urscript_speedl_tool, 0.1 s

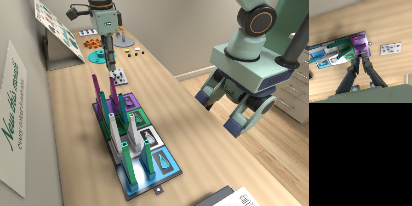R -143 332 548, 0 100 1, -45 -1 89, 11. Base. Camera 543, 2 68 73, 100 -3 0

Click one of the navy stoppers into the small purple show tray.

speedl(in_tool([-0.002, -0.002, 0.073, 0.25, 0.00, 0.01]), a=5)
rq_move(239)
set_base([0.000, 0.000, 0.00])
